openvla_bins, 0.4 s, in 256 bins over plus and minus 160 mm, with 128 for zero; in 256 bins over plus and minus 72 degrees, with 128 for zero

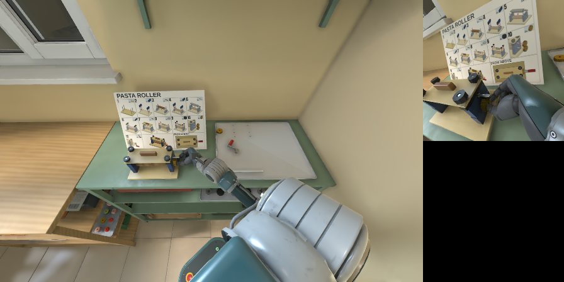R -153 91 665, -83 36 43, 0 -77 64, 0, tips 13 36 124, 16 56 125, 6 44 74, -10 40 66, -21 39 60. Base. Head -39 50. Camera 619, 0 -64 -77

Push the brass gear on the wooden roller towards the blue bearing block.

112 131 131 128 128 128 0 128 128 128 128 129 129 128 128 128 128 128 128 128 128 128 128 128 128 128 128
